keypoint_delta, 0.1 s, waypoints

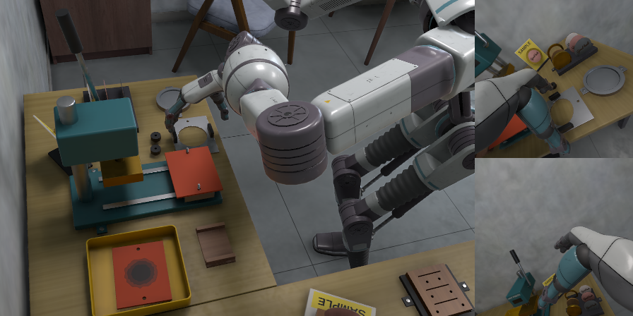R -111 586 1176, -21 41 -89, -96 -25 11, 119, tips 21 -14 152, 30 130 154, 6 130 155. L -24 953 1016, 1 100 -1, 96 0 29, 119, tips 21 19 149, 30 -132 153, 5 -135 151. Camera 1017, 7 73 68, 100 -9 0

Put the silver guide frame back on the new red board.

R499500500 L485518497500499501501500498t500500500i500495497m500501500
